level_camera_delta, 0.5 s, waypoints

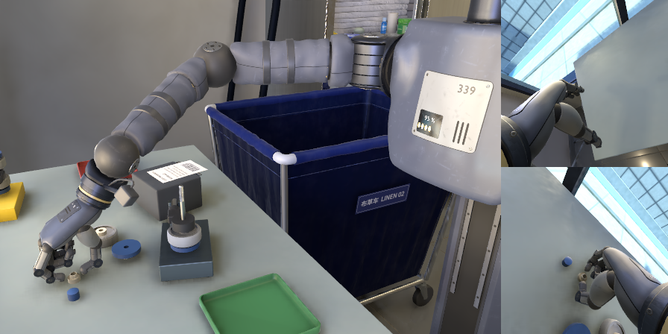R -305 461 611, 0 100 0, -85 0 -53, 12, tips 17 28 107, 18 66 108, 6 43 74, -10 40 66, -21 39 60. L 219 236 212, 0 100 0, 85 0 52, 96, tips 15 12 123, 21 -106 124, 4 -106 125, -13 -107 122, -28 -104 102. Base. Camera 465, 0 39 92, 100 1 0

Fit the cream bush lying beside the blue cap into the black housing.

R500508499500500500499t500502500i500497500m500500500r500500500l500500500 L500500500 B500500500
